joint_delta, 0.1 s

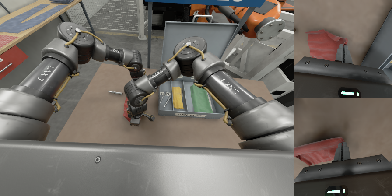R joints 88 -15 -117 106 -60 -13 123, 329 77 883, 2 11 -99, -100 9 -1, 2. L joints 93 4 -126 81 -51 9 -15, 542 59 883, -1 -8 -100, -8 -99 8, 2. Torso joints 810. Base. Head 2 58. Camera 119 2 1491, 53 2 -85, 4 -100 0

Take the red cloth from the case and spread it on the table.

R480505489495477499500498 L478483503476514494499498 T501 B500500500 E501500
